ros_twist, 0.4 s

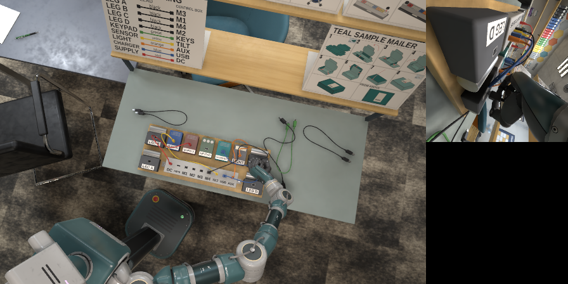R 639 -290 935, 84 32 -44, -38 93 -4, 5, tips 19 32 107, 18 60 108, 6 45 62, -10 43 56, -22 42 51. Base. Camera 419 -191 2155, 13 9 -99, 54 -84 -1

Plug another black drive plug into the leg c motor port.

twist: {linear: {x: -0.001, y: -0.004, z: -0.013}, angular: {x: 0.00, y: 0.00, z: 0.00}}
gripper: {position: 0.000}
thumb: {thumb_x: 0.000, thumb_y: 0.000, thumb_z: 0.000}
index: {index_x: 0.000, index_y: 0.000, index_z: 0.000}
middle: {middle_x: 0.000, middle_y: 0.000, middle_z: 0.000}
ring: {ring_x: 0.000, ring_y: 0.000, ring_z: 0.000}
little: {little_x: 0.000, little_y: 0.000, little_z: 0.000}
cmd_vel: {linear: {x: 0.000, y: 0.000}, angular: {z: 0.000}}
